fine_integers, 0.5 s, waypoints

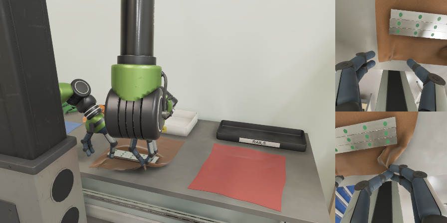R 287 -108 49, -7 0 -100, -6 -100 0, 0, tips 0 -4 141, 12 5 144, -12 4 144. L 288 61 50, -1 0 -100, -1 -100 0, 69, tips 0 44 146, 12 -43 147, -12 -43 147. Base. Camera -478 -460 566, 88 30 -37, 32 -95 0
28651,-10783,4917,31356,-962,-1038,0,0,-428,14109,1151,547,14359,-1152,423,14353,28767,6090,5011,31400,-177,-186,6948,0,4389,14568,1152,-4257,14657,-1152,-4281,14678,0,0,0

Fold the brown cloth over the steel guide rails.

28397,-10658,4517,31390,-966,-591,0,0,1557,12893,1152,-1021,13602,-1152,-1157,13527,28388,5962,4411,31410,-183,-110,5217,0,3443,14520,1151,-3460,14658,-1152,-3525,14679,-29,37,1
